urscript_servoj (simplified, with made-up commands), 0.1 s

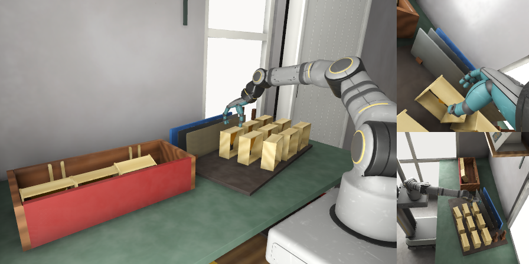R joints 52 61 56 60 -33 44 -24, 637 -188 148, 1 0 -100, 98 20 1, 52, tips 12 7 105, 20 72 105, 6 71 105. Torso joints 586. Base. Camera -76 569 428, 74 -60 -30, -62 -78 2
servoj([0.9127, 1.0607, 0.9793, 1.0535, -0.5729, 0.7685, -0.4158])
rq_move(90)
set_thumb([0.012, 0.007, 0.105])
set_index([0.020, 0.072, 0.105])
set_middle([0.006, 0.071, 0.105])
set_torso([0.586])
set_base([0.000, 0.000, 0.0000])

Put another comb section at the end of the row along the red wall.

servoj([0.9129, 1.0688, 0.9733, 1.0648, -0.5768, 0.7507, -0.4143])
rq_move(85)
set_thumb([0.012, 0.006, 0.105])
set_middle([0.006, 0.072, 0.105])
